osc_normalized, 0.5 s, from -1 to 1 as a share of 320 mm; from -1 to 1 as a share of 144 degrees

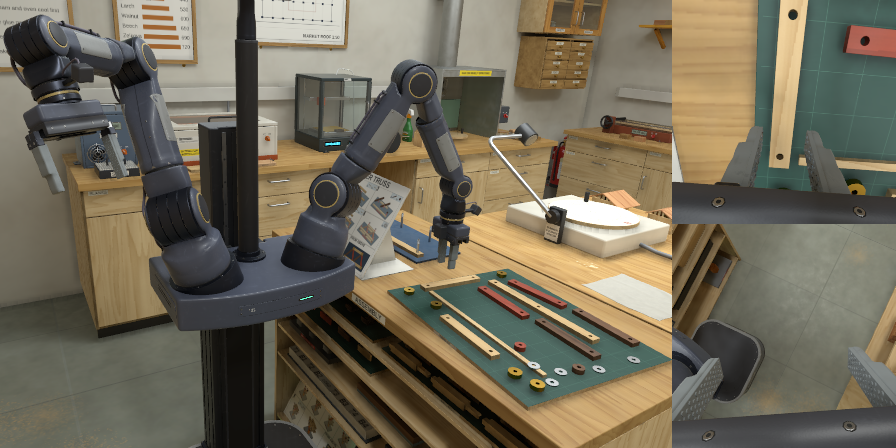R 255 -390 441, 35 20 -91, 50 -86 0, 110. L 163 517 88, 0 0 -100, 99 -11 0, 36. Base. Camera 1176 -497 675, -80 50 -33, 52 85 4

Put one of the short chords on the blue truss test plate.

[0.002, 0.002, 0.000, 0.000, 0.000, 0.000, -1.00, -0.003, 0.000, -0.176, 0.000, 0.000, 0.000, 0.34, 0.000, 0.000, 0.000]
